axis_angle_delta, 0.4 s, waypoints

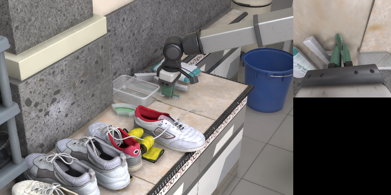R 276 -804 470, 1 -10 -99, 99 12 0, 10. Camera 1646 -22 1394, -72 -46 -52, -54 84 0

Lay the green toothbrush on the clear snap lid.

position: 0.0 -0.3 0.9; rotation: 0.99 0.10 -0.02 0.5; gripper: 0.0
